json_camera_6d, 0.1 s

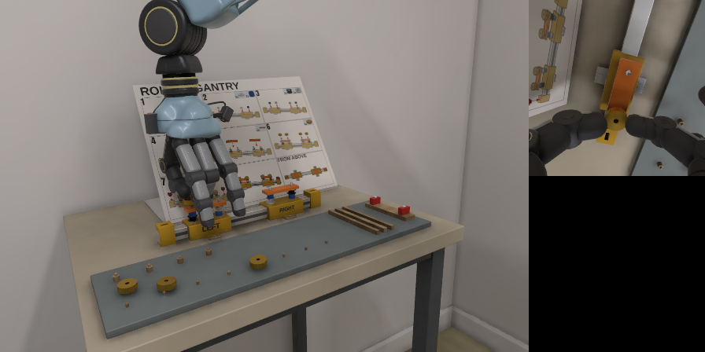R -127 38 666, 5 97 25, 66 15 -74, 17, tips 0 -22 158, 30 95 176, 0 19 160, -30 94 176. Camera 272, -5 -97 -26
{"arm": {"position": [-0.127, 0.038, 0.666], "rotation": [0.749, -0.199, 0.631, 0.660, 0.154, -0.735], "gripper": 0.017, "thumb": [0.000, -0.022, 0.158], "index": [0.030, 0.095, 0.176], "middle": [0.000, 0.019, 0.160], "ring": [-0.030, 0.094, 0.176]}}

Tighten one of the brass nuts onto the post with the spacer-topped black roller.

{"arm": {"position": [-0.128, 0.039, 0.665], "rotation": [0.945, -0.130, 0.300, 0.323, 0.221, -0.920], "gripper": 0.002, "thumb": [0.000, -0.017, 0.156], "index": [0.030, 0.094, 0.176], "middle": [0.000, 0.011, 0.157], "ring": [-0.030, 0.095, 0.176]}}
